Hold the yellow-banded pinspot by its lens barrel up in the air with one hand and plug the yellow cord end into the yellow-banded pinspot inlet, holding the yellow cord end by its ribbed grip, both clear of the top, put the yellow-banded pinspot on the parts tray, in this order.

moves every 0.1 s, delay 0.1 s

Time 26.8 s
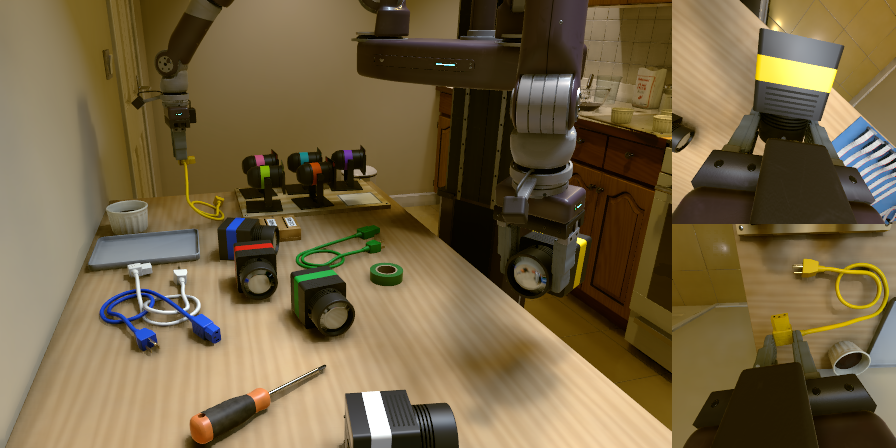C521 R402580583500600500541500409026e449471577 L567576407512599512569500427061e568456425

hold
hold
hold
hold
hold
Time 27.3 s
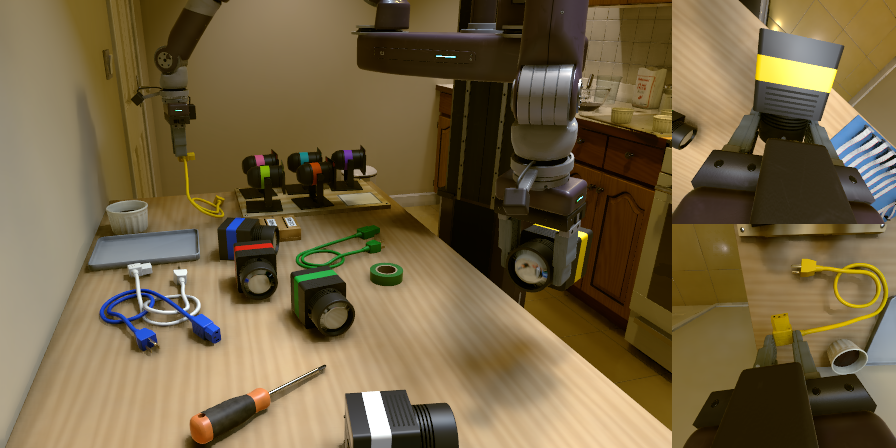C521 R402579583500600500541500409026e449470577 L566575407512599512569500427061e568455425

L501498501
R501494501 L501495501500501500500
R501487501500500501500 L501489501500503500500
R502478501500500502500 L501483501501505500500
R503470501500500503500 L501480501502508501500
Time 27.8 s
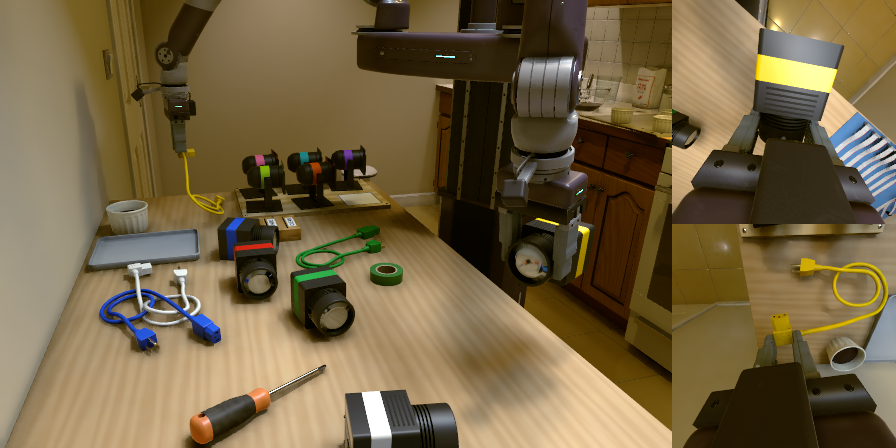C521 R402574583498600500541501409026e450464577 L566572407512599511565501424061e568451426

R504461501500500504500 L501481500502511502500
R504452501501500505500 L501484501502513503500
R504447501501500505500 L499487502502515503500
R503446501500500505500 L497490504502515503500
R503446502500500505500 L495491505501514503500
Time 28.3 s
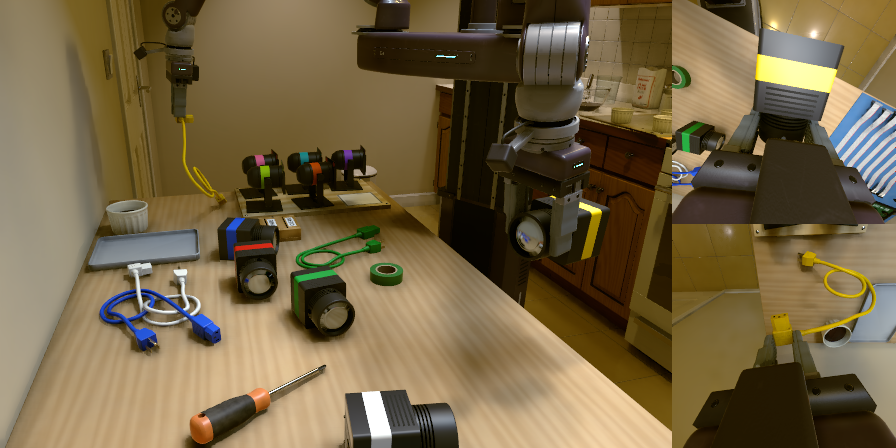C521 R403548584487599501541507409026e459440577 L565564408510599511543506410061e569445429

R503446502501500504500 L494492507501514503500
R503446502501500505500 L493492508501515503500
R503446502500500505500 L492493508501515502500
R504448500500500505500 L492493508501514502500
R504451497500500504500 L493492508501514503500
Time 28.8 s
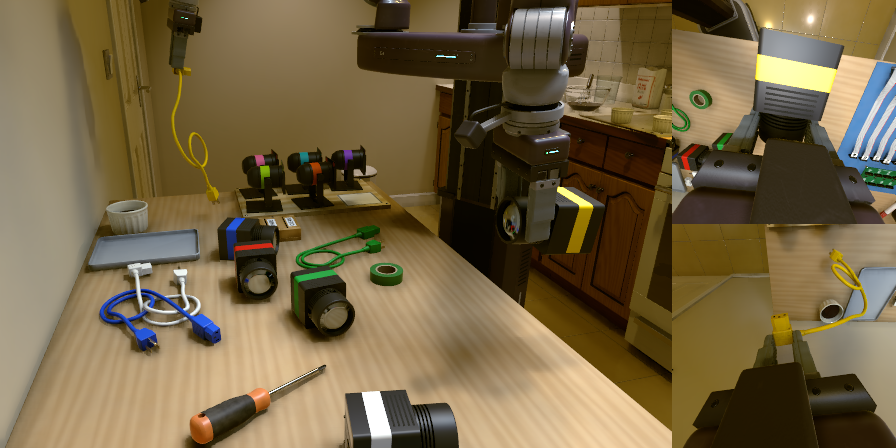C521 R404522584477597503540512409026e470424575 L561561411508599510519508402061e567441431

R505458491500500503500 L493493508502515503500
R506466485499500503500 L493493507501515503500
R506475478498499502500 L492493508501515503500
R507484471498498500500 L493493508501515502500
R508491465498496500500 L492492508501514502500
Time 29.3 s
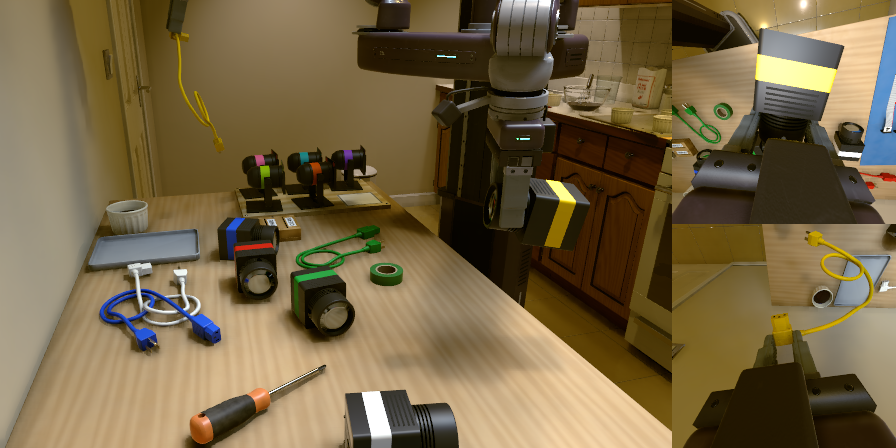C521 R407503576471596502540514410026e482413571 L557558416505599510489510401061e565438434

R509496462499493499500 L492493508501514502500
R510499460499490499500 L493493508500515503500
R510499459500487499500 L493493508500515503500
R510499459501484499500 L493492508500514502500
R510499460501482499500 L493492508500514502500
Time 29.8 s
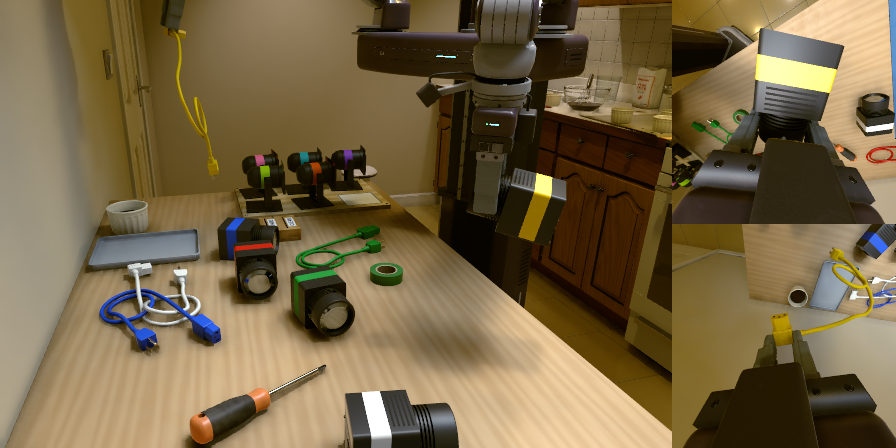C521 R411502554473596498556514418026e486410563 L552555420503600509461509409061e563434437

R510499460501482499500 L493493508500515503500
R510499459501482499500 L493493508500515503500
R510499461501481499500 L492492508500515502500
R511499465501481500500 L492492508500515502500
R513498470502482500500 L493493508500514502500
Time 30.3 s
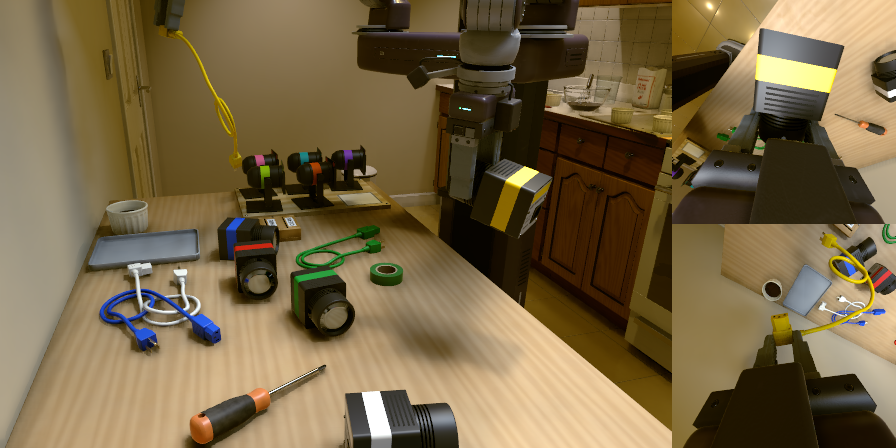C521 R417502530476597492583516446026e488411554 L547551424500600508433506426061e560430442

R514498475502483500500 L493493509500514502500
R515497479502482501500 L493492509499515503500
R516497483502482501500 L493492508499515503500
R517497486502482501500 L493493508499515502500
R516497487502482501500 L492493508499515502500
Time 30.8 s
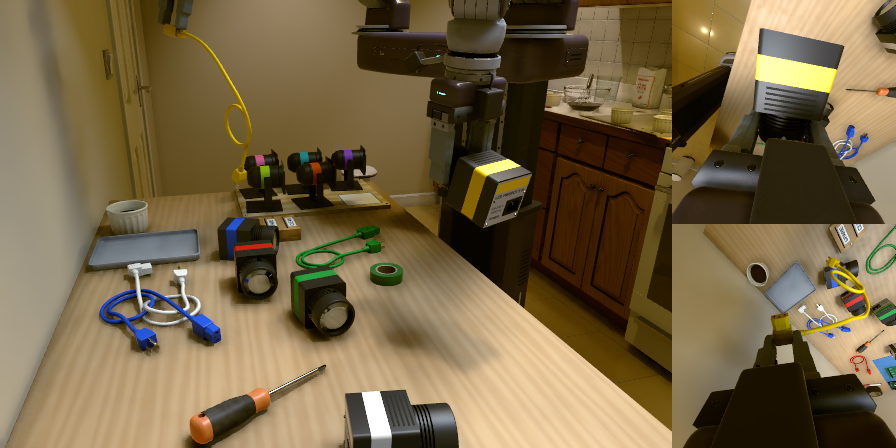C521 R425501518477597489595520478026e492409550 L543548428498600507414502448061e559427446

R516498487503483500500 L492493508499514502500
R517498486503482500500 L492492508499514502500
R517497486502482501500 L493492508499515502500
R517497487502483501500 L493493508499515503500
R518497487503482501500 L493493509499515503500
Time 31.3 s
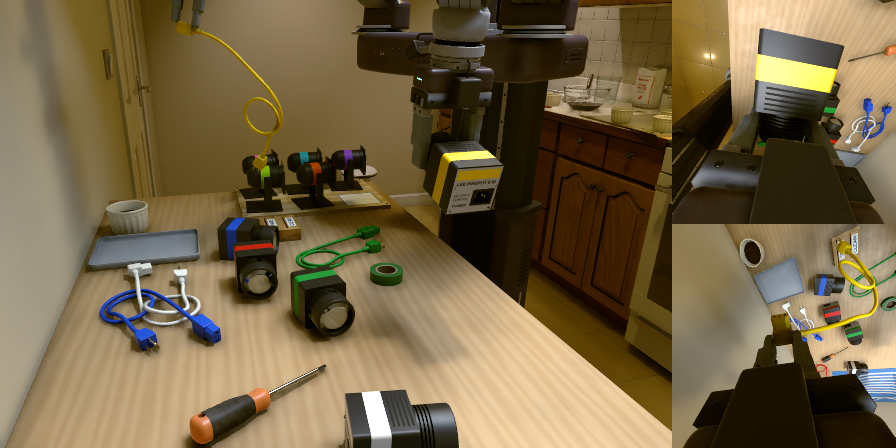C521 R433501509479597487597523512026e496408548 L538545433495600507403497475061e557424451

R517497487503482502500 L493493509499514502500
R516497487502483502500 L492492508498514502500
R517497487502483501500 L492492507498515502500
R517497487502482501500 L492493508499515502500
R516497487503482501500 L493493508499515502500
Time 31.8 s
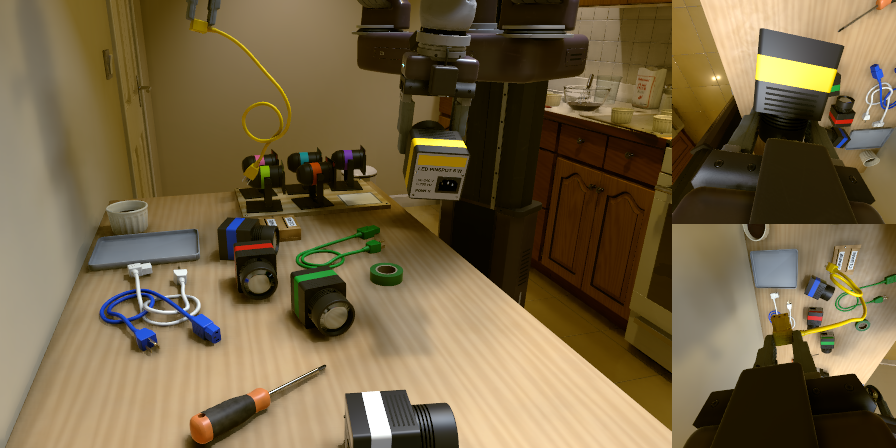C521 R441500502480597485587524542026e500407547 L534542436494600506400494501061e556422454

R517497486503483501500 L493493508498515503500
R517497486502483502500 L493492508498514503500
R516497487502482502500 L493492508498514502500
R515498489503482502500 L492493509498515502500
R513498490503483502500 L492493509498515502500
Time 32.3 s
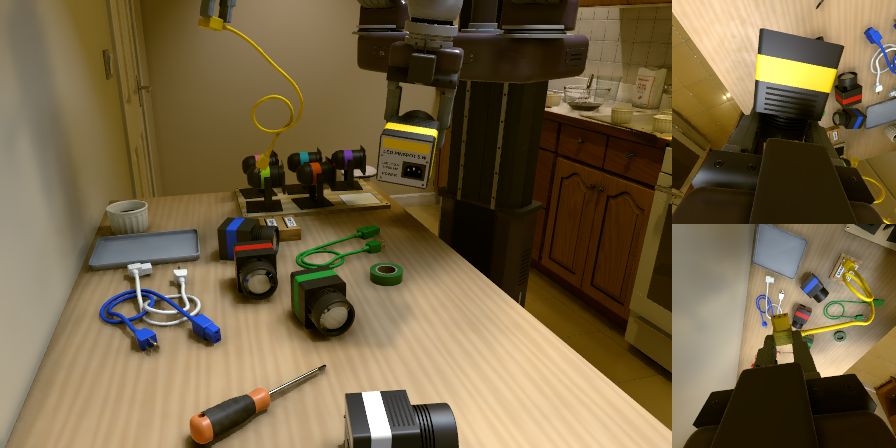C521 R450498494482597484566524571026e503406545 L529539440491599506405490530061e556420459

R511498492502483502500 L492492508498515502500
R508499495502482502500 L493492508498514503500
R506499497503482503500 L493493508497514503500
R504499498503483503500 L492493509497515502500
R503499499503483503500 L492492508498515502500
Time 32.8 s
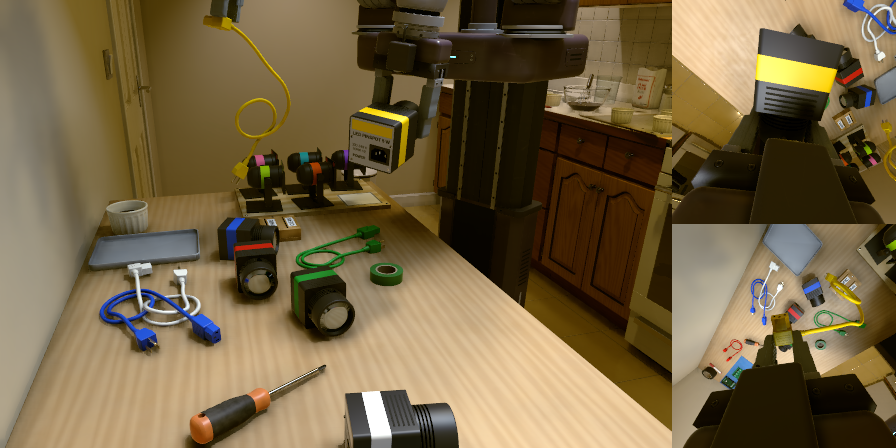C521 R454498490483597483537522590026e505406544 L525536445489599505418488556061e555418463

R502500500504483503500 L492492508498515502500
R501500501504483503500 L493493508497514502500
R502500501503482503500 L493493508497514503500
R502499501503483503500 L493492509498515503500
R502499500504483503500 L492492509498515502500
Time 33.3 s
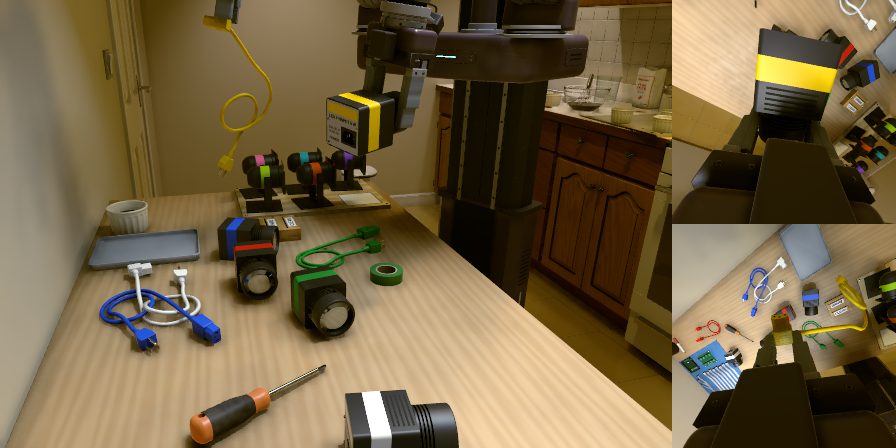C521 R455499489484597483504518598026e505406543 L520533449486599504438488578061e555416468

R502500500504482503500 L492492508497514502500
R502500500503483503500 L492493507497514502500
R502500500503483503500 L492493508497515502500
R502499501503483503500 L493492508497515503500
R502499501503483503500 L493492508497514503500
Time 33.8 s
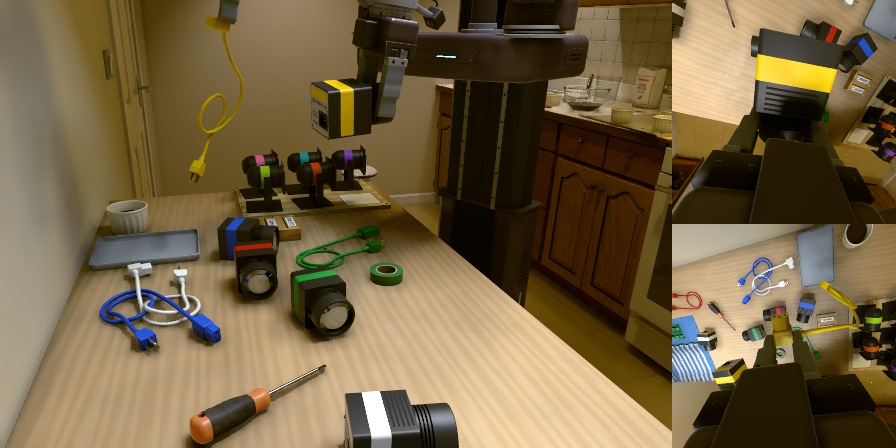C521 R455499488484597484470510595026e505407542 L515530453485599503464491593061e555415472

R502499500503483504500 L493493508497514502500
R502500500503482504500 L492492508497515502500
R502500500503482503500 L492492508497515502500
R502500500504483503500 L493493508497514502500
R502499500504483503500 L493493508496514502500
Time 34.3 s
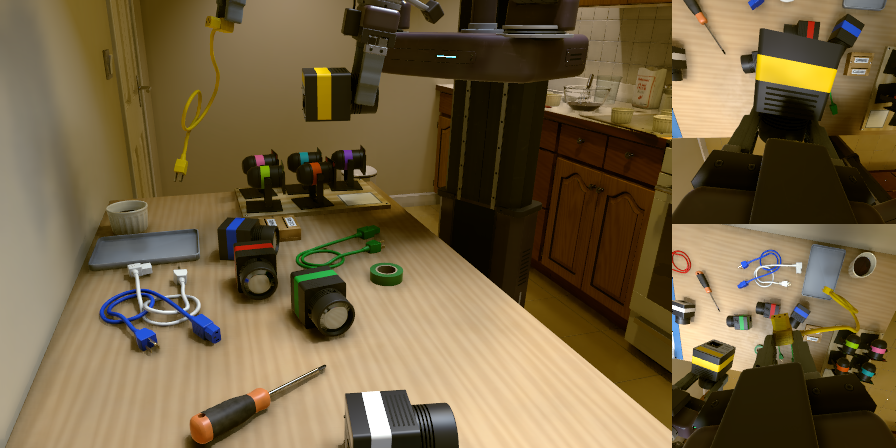C521 R456500488484597485437502577026e505407542 L511526458482598503494496600061e555413476

R502499500503483503500 L493492508496515503500
R502500501503483503500 L493492508497514503500
R502500501503482503500 L493492509497514502500
R502499500502487503500 L494494507497511501500
R501499500501494502500 L498496503499505501500
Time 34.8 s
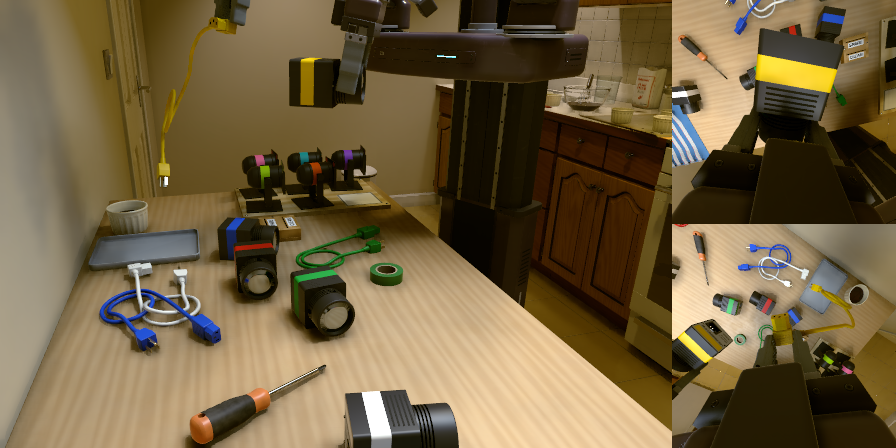C521 R456500488484598485416494554026e505407541 L506523462480598501521503598061e556412479

L500498501
L501498500500500501500
hold
hold
R502499501501495501500 L498496504499504502500
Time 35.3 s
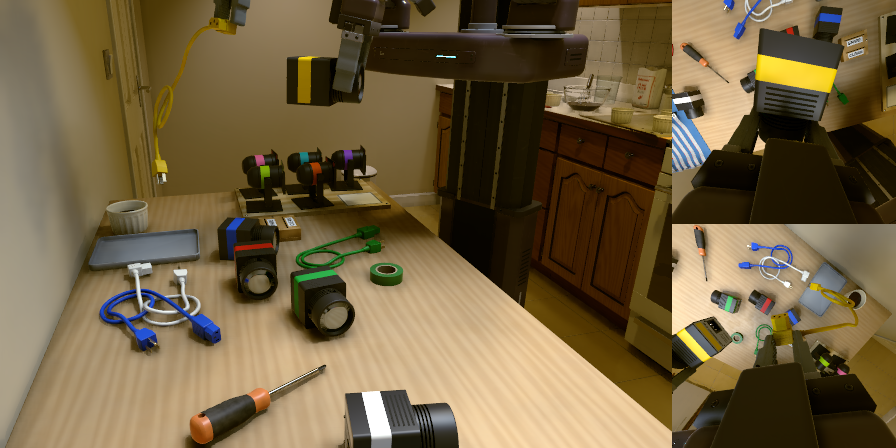C521 R456500487484598485415494552026e505407541 L506523462479598501522503598061e556412479

R502499501502487502500 L495494507497511502500
R502499500503483503500 L493493508496514502500
R502499500503483503500 L492492508496514502500
R502500500503483503500 L492492508496514502500
R502500500503482503500 L493493508497515502500
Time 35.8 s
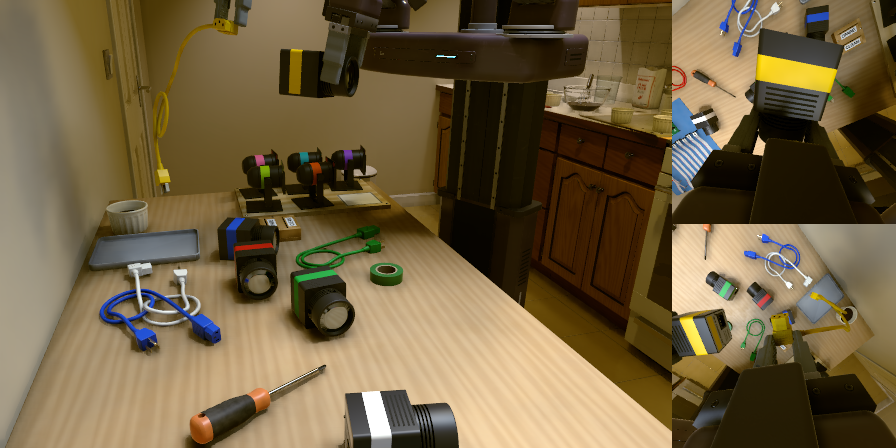C521 R457501487484598485404488525026e505407541 L502520465477597500545511589061e556411482

R502500500503482503500 L493493509497515502500
R502499500503483503500 L493492508496514502500
R502499500503483503500 L493492508496514502500
R502500500503482504500 L493492508496514502500
R502500500503483504500 L494493507497512502500
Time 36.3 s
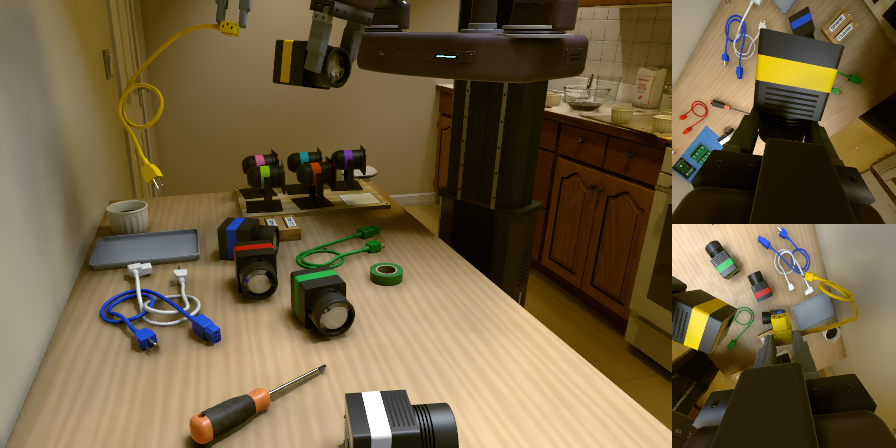C521 R457501487484598486402483489026e504408540 L498517470474597500568518571061e556410485

R502499500503483503500 L495494506498509502500
R502499500502482503500 L498496503498505501500
R502500500502483503500
R502500500503483503500
R502499499503482503500
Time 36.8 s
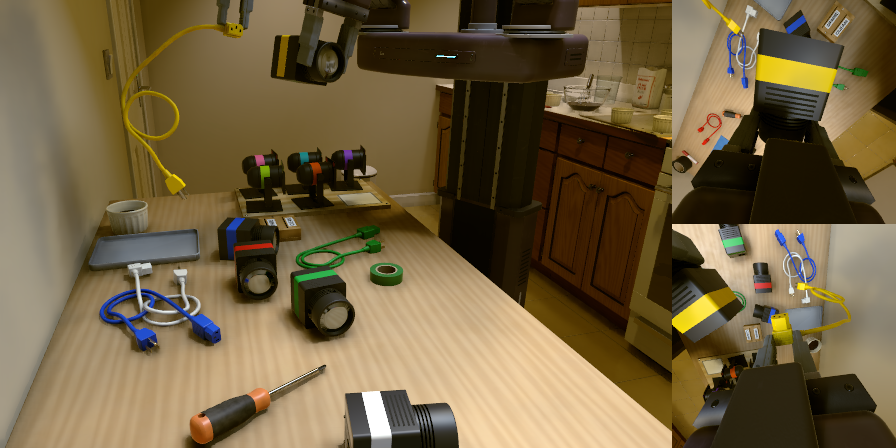C521 R458502486484598486411480460026e505408540 L496516471473596499574521564061e556410486

R502499499502484503500
R502499500502487502500
R502499501502490502500 L501498502
R502499501501493501500
R502499500500496501500
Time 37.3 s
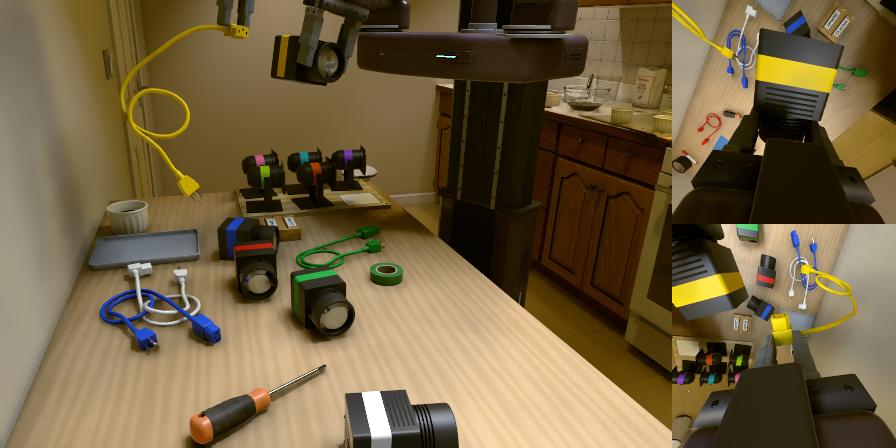C521 R458502486484598486426479436026e505408539 L496516471473596499573521565061e556410486

R501499500
R501499501
hold
hold
hold
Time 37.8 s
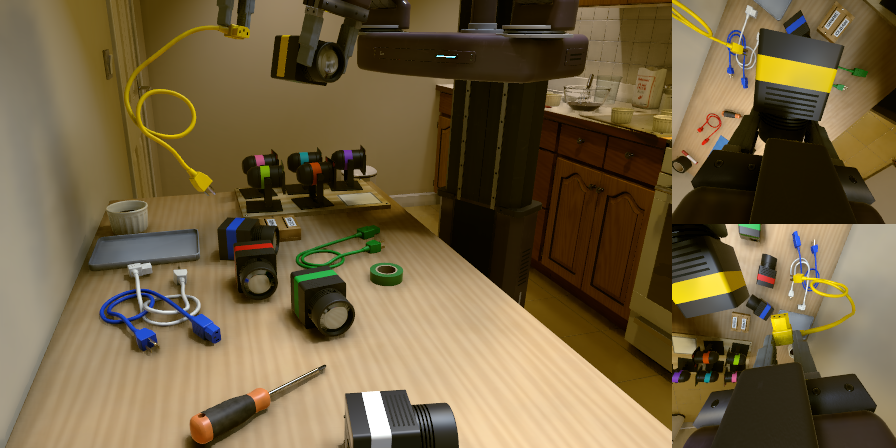C521 R458502486484598486427479435026e505408539 L496516471473596499573521565061e556410486

hold
hold
hold
hold
hold
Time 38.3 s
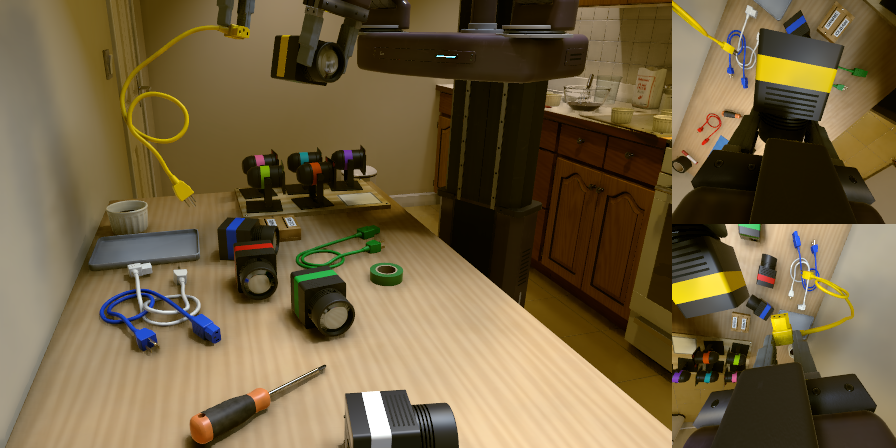C521 R458502486484598486427479435026e505408539 L496516471473596499573521565061e556410486

hold
hold
hold
hold
hold
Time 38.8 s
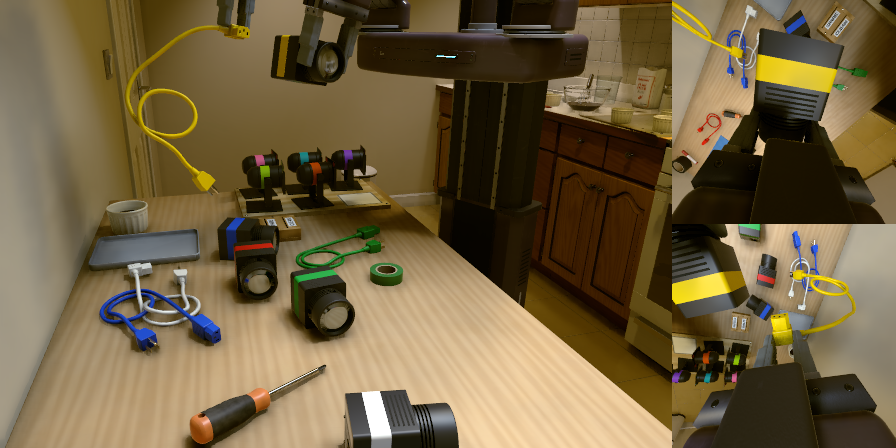C521 R458502486484598486427479435026e505408539 L496516471473596499573521565061e556410486

hold
hold
hold
hold
hold
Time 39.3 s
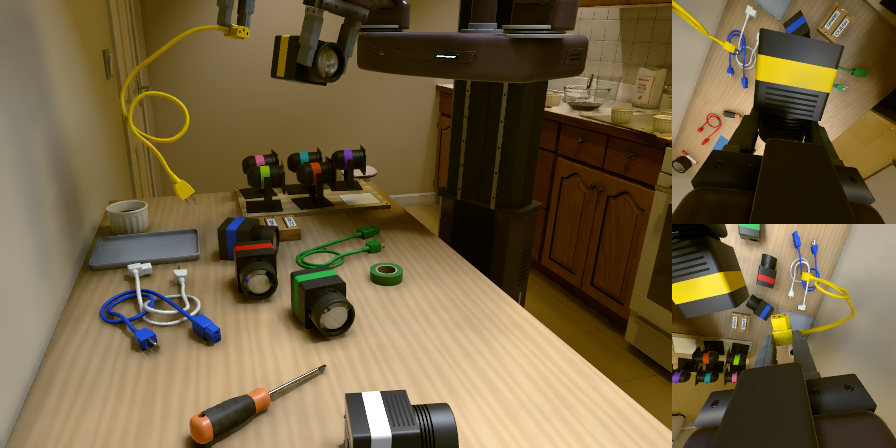C521 R458502486484598486427479435026e505408539 L496516471473596499573521565061e556410486

hold
hold
hold
hold
hold
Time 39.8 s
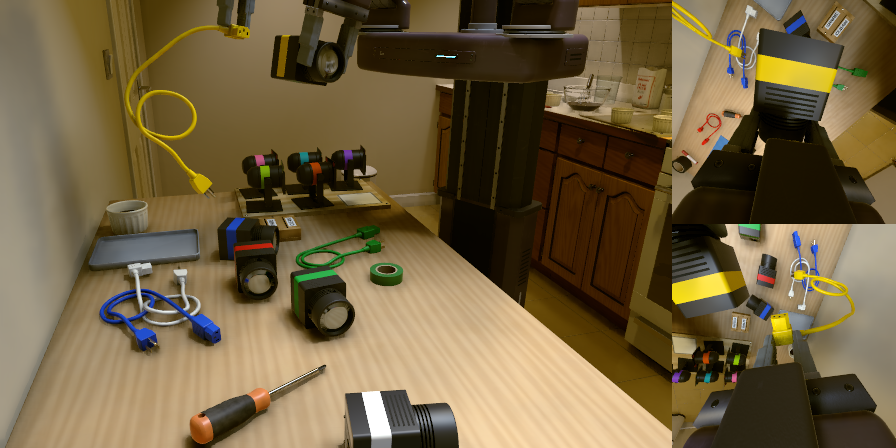C521 R458502486484598486427479435026e505408539 L496516471473596499573521565061e556410486

hold
hold
hold
hold
hold
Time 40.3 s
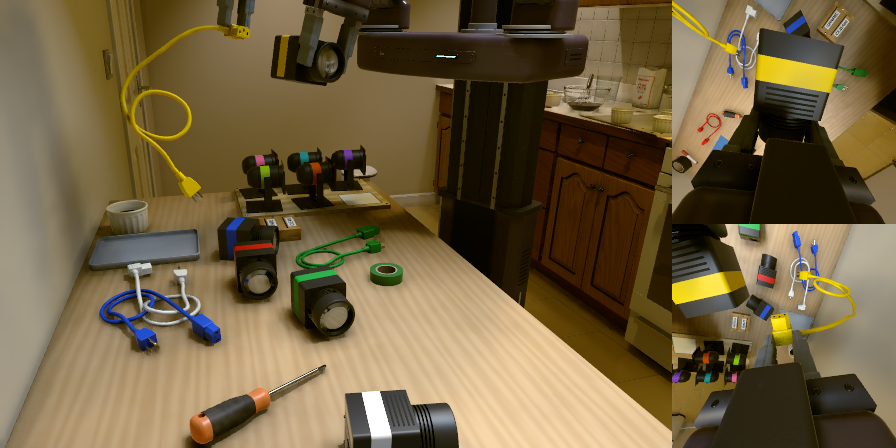C521 R458502486484598486427479435026e505408539 L496516471473596499573521565061e556410486

hold
hold
hold
hold
hold
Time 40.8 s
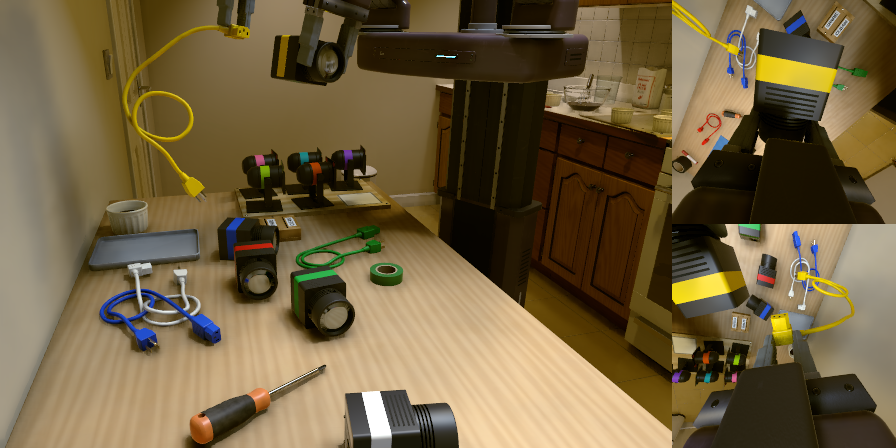C521 R458502486484598486427479435026e505408539 L496516471473596499573521565061e556410486

hold
R505503504
R509509508
R514514511499499499500e501497502
R517517514e502497502
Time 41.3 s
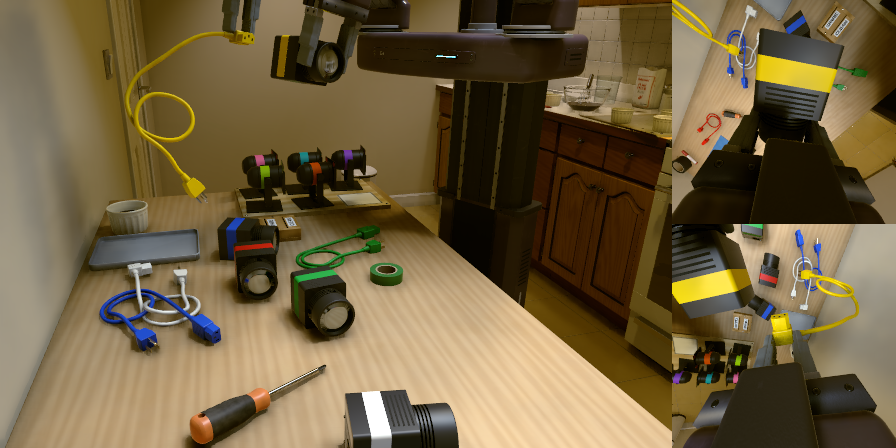C521 R461506488485598486427479435026e505407540 L496516471473596499573521565061e556410486

R518519515e502499502
R517518513499500500500
R514513510
R511508506
R508504501
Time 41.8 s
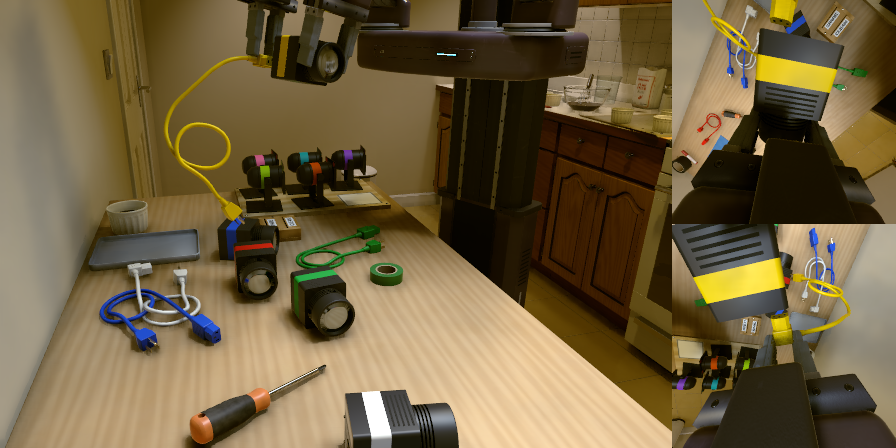C521 R469514494485598485427479435026e507407541 L496516471473596499573521565061e556410485

R505501499
R503499499
hold
hold
hold
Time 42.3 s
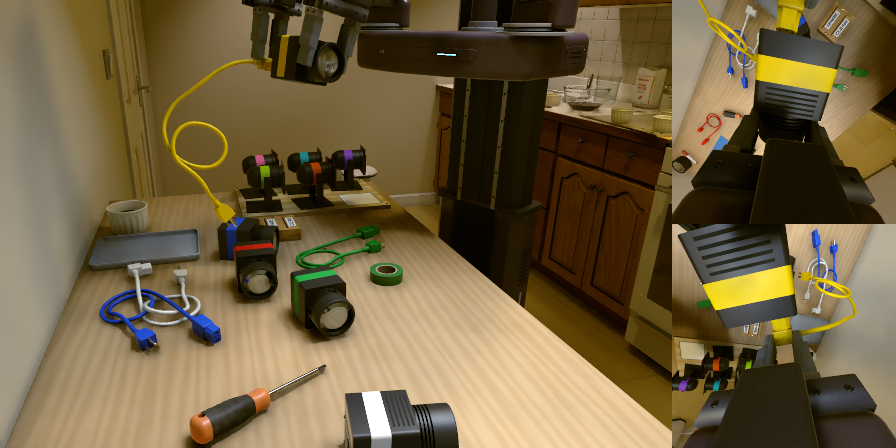C521 R470515494485598485427479435026e507407540 L496516471473596499573521565061e556410485

hold
hold
hold
hold
hold
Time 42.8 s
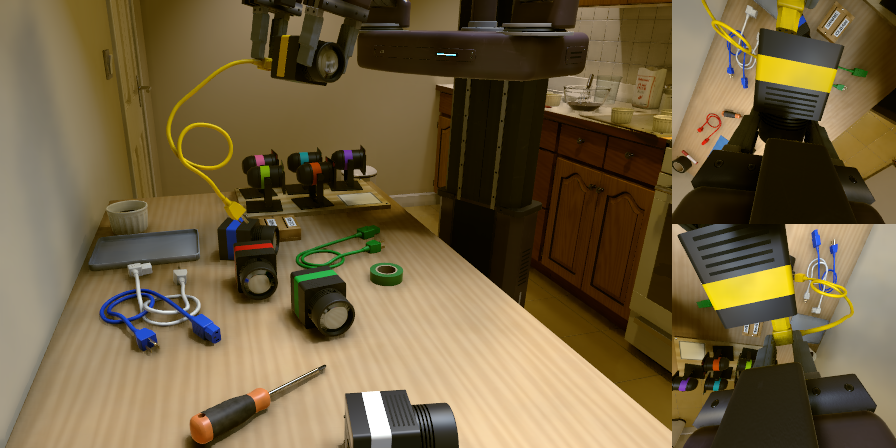C521 R470515494485598485427479435026e507407540 L496516471473596499573521565061e556410485

hold
hold
hold
hold
hold
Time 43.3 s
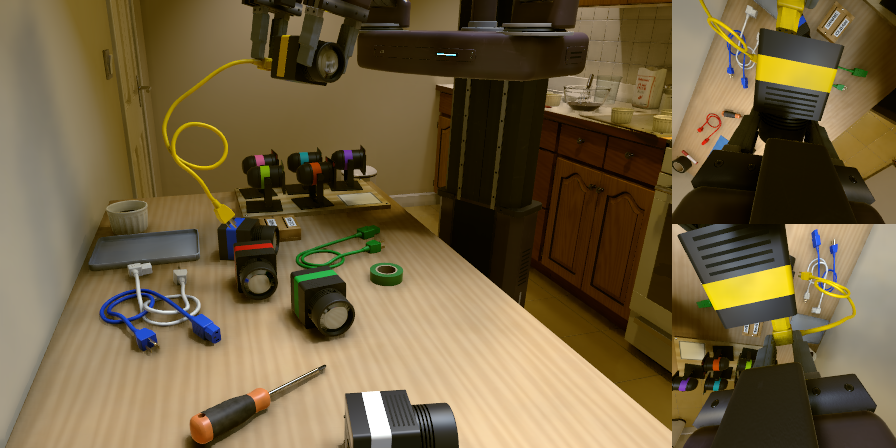C521 R470515494485598485427479435026e507407540 L496516471473596499573521565061e556410485

hold
hold
hold
R505499498
R507499495
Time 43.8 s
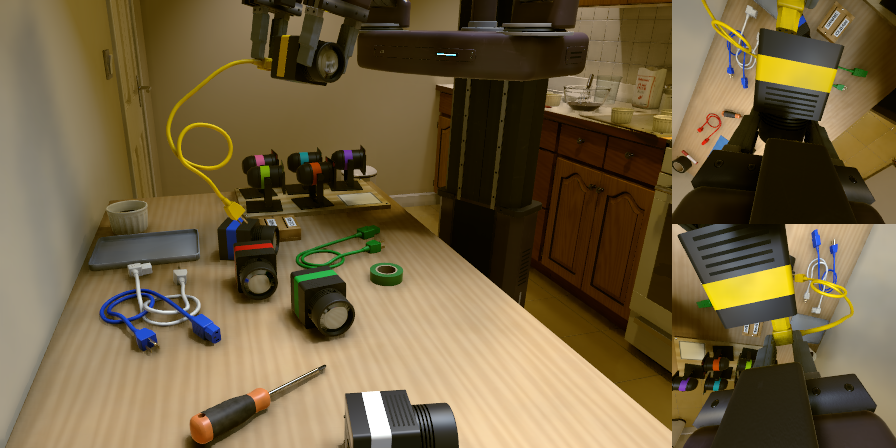C521 R471515493485598485427479435026e507407540 L496516471473596499573521565061e556410485

R507499495
R507499495
R506498495499499500500
R505498496
R504498497
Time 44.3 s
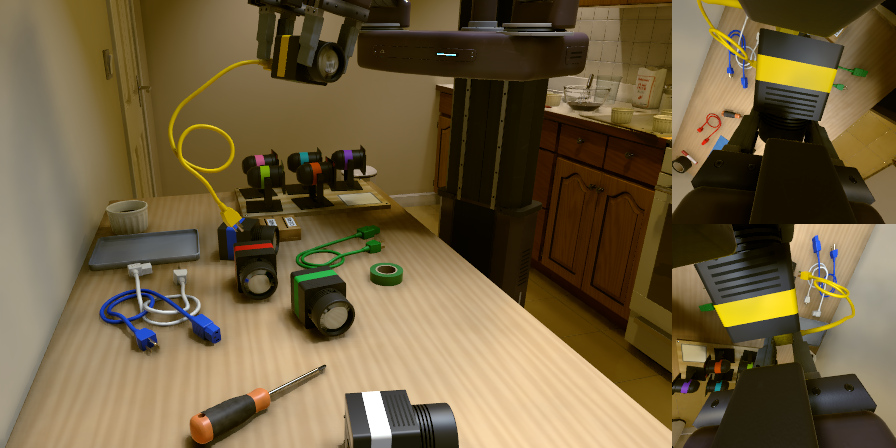C521 R473515490485598485427479435026e508407539 L496516471473596499574521565061e556410485

hold
hold
hold
hold
hold
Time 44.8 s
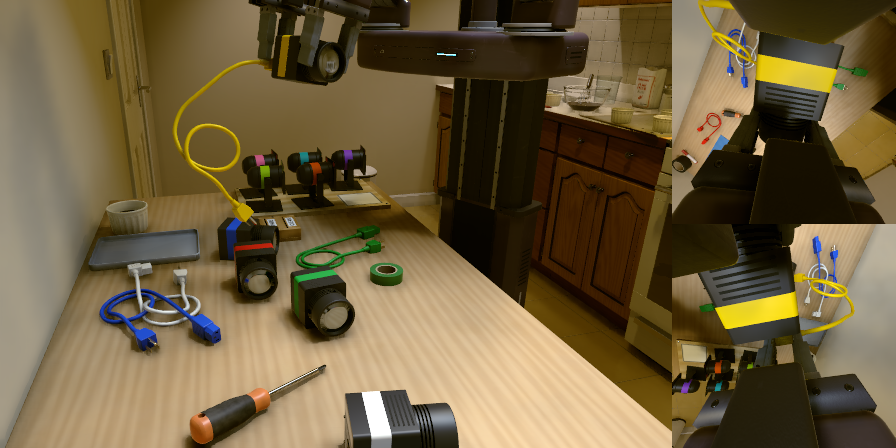C521 R474515490485598485427479435026e508408539 L496516471474596499573521565061e556410485

hold
hold
hold
hold
hold
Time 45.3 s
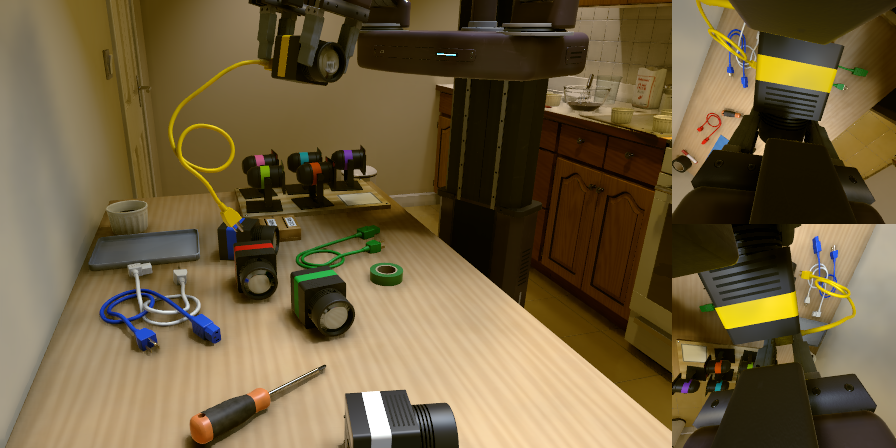C521 R474515490485598485427479435026e508408539 L496516471474596499573521565061e556410485

hold
hold
hold
hold
hold
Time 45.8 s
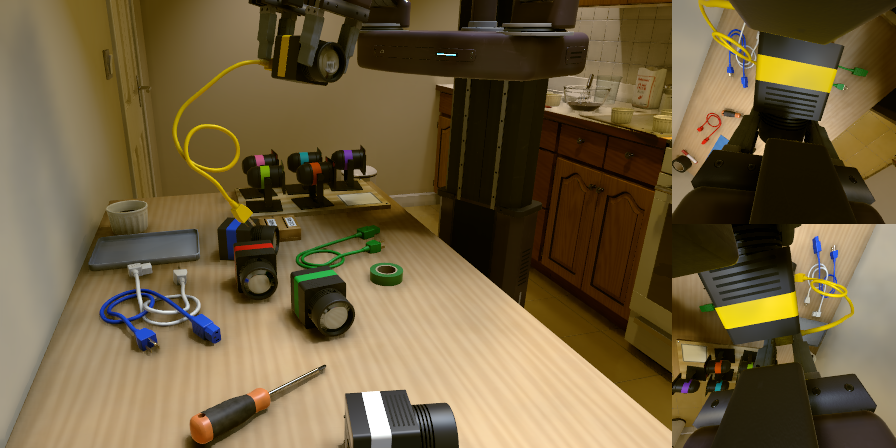C521 R474515490485598485427479435026e508408539 L496516471474596499573521565061e556410485

R505499496498500499500
R507498493497500498500
R507498491497499498500 L500498502501501501500
R507498491496498498500
R506498492
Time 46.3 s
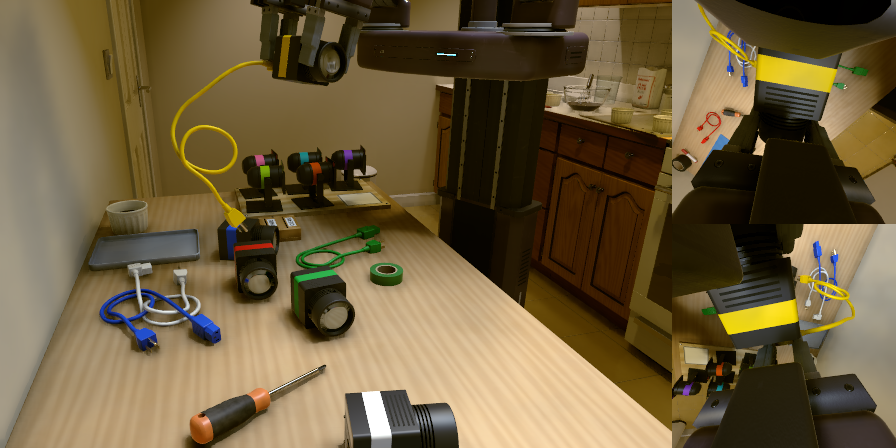C521 R475516488487598484427479434026e509408538 L497516470474597499573521565061e556410485

R505498494495499497500
R505498495495498497500
R503498496495498497500 L497499505
R503498497495498497500
hold
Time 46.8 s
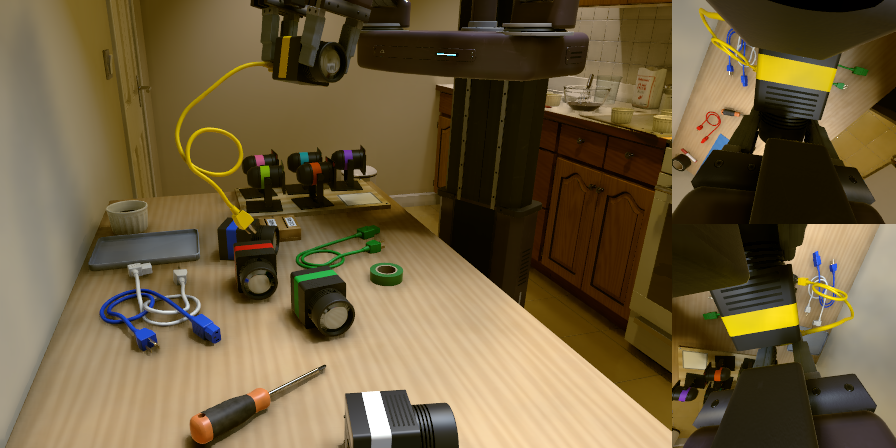C521 R476516487490597479428479434026e508408538 L497516470474597499573521565061e556410485

R504497497498500499500
R504497497500500500500
R504497497501501501500
R503497498501501502500
R502497500500501501500
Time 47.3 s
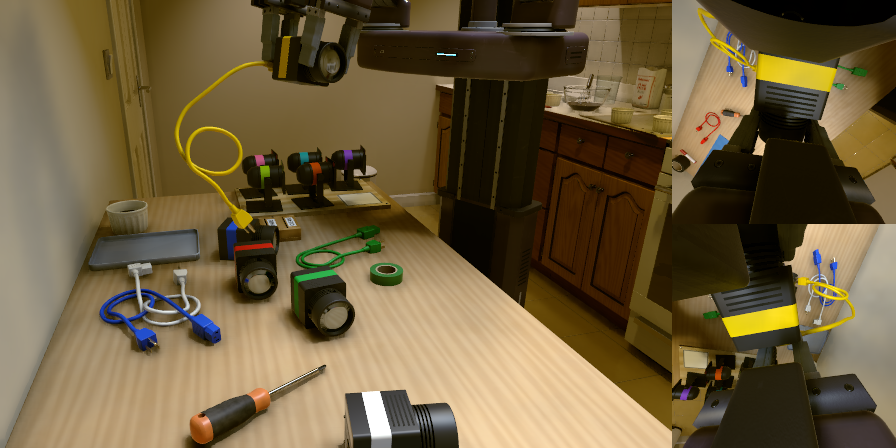C521 R476516487488598482428479434026e508408538 L497516470474596499573520565061e556410485

R501498503500501500500
R500498504500501500500
R499498504501501501500
R500498503
hold
